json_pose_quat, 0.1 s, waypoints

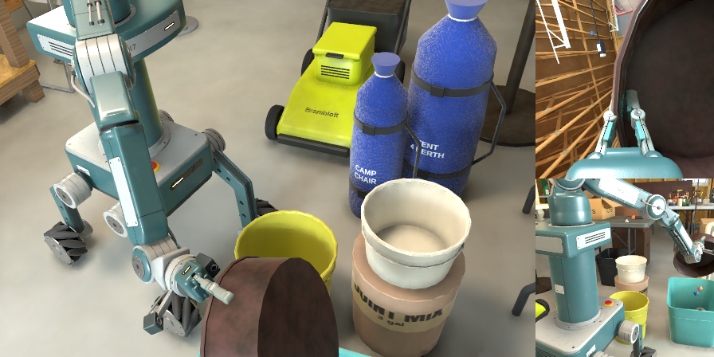R 682 -388 678, 95 -12 27, 29 16 -94, 3. Base. Camera 1015 -685 1305, -46 58 -67, 82 57 -7
{"arm": {"position": [0.682, -0.388, 0.678], "rotation": [0.583, -0.352, 0.489, -0.544], "gripper": 0.003}, "base": [0.000, 0.000, 0.000]}

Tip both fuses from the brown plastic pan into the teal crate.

{"arm": {"position": [0.675, -0.391, 0.677], "rotation": [0.588, -0.336, 0.488, -0.551], "gripper": 0.000}}
